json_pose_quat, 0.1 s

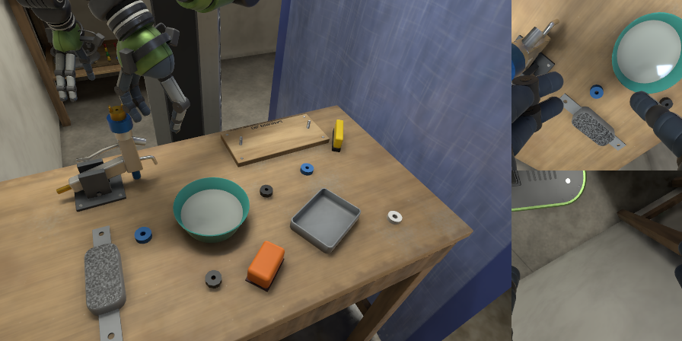R 155 -221 106, 18 0 -98, 98 0 18, 126, tips 0 -75 146, 12 74 147, -12 74 147. L 450 44 223, 0 0 -100, 48 88 0, 55, tips 0 37 146, 12 -35 147, -12 -35 147. Camera 923 180 563, -71 6 -70, 3 100 6
{"right": {"position": [0.155, -0.221, 0.106], "rotation": [0.063, 0.705, 0.704, 0.062], "gripper": 0.126, "thumb": [0.000, -0.075, 0.146], "index": [0.012, 0.074, 0.147], "middle": [-0.012, 0.074, 0.147]}, "left": {"position": [0.450, 0.044, 0.223], "rotation": [0.002, -0.246, -0.969, -0.001], "gripper": 0.055, "thumb": [0.000, 0.037, 0.146], "index": [0.012, -0.035, 0.147], "middle": [-0.012, -0.035, 0.147]}}

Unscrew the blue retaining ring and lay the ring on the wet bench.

{"right": {"position": [0.156, -0.221, 0.106]}, "left": {"position": [0.436, 0.026, 0.232], "rotation": [0.002, -0.342, -0.940, -0.001], "gripper": 0.056, "thumb": [0.000, 0.037, 0.145], "index": [0.012, -0.036, 0.146], "middle": [-0.012, -0.036, 0.146]}}
